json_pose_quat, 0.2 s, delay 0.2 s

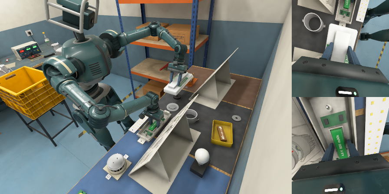R 447 -32 16, 0 0 -100, -99 17 0, 41. L 490 214 178, -6 -35 -94, -99 16 0, 43. Base. Camera 771 -630 754, -41 68 -61, 89 45 -10
{"right": {"position": [0.447, -0.032, 0.016], "rotation": [0.002, -0.646, 0.763, 0.001], "gripper": 0.041}, "left": {"position": [0.490, 0.214, 0.178], "rotation": [0.136, 0.636, -0.751, 0.116], "gripper": 0.043}, "base": [0.000, 0.000, 0.000]}

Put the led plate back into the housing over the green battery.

{"right": {"position": [0.447, -0.033, 0.042], "rotation": [0.003, -0.646, 0.763, 0.001]}, "left": {"position": [0.490, 0.214, 0.179], "rotation": [0.135, 0.636, -0.751, 0.115], "gripper": 0.033}}
